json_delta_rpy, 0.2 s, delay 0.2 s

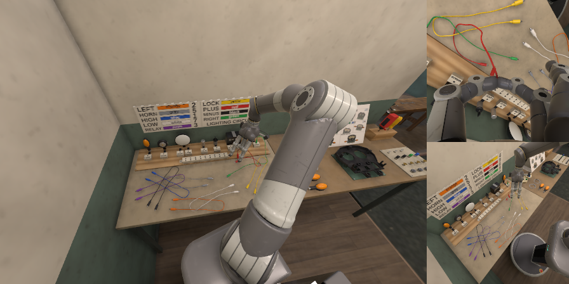R 507 -304 209, -3 13 -99, -40 91 13, 0, tips 0 -11 159, 30 95 176, 0 7 162, -30 95 176. Base. Camera 14 123 890, 64 -29 -71, -41 -91 0

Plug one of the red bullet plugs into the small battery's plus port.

{"arm": {"position": {"x": -21.1, "y": 16.1, "z": -12.2}, "rotation": {"roll": -0.6, "pitch": -0.2, "yaw": 7.7}}}
